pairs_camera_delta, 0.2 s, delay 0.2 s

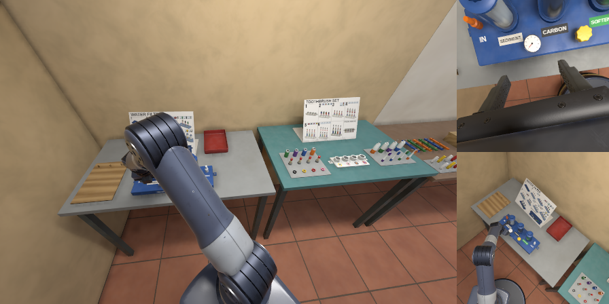R -360 135 805, -8 48 87, 98 -14 17, 80. Base. Camera 790, 0 -74 -67

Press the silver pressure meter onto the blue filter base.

done
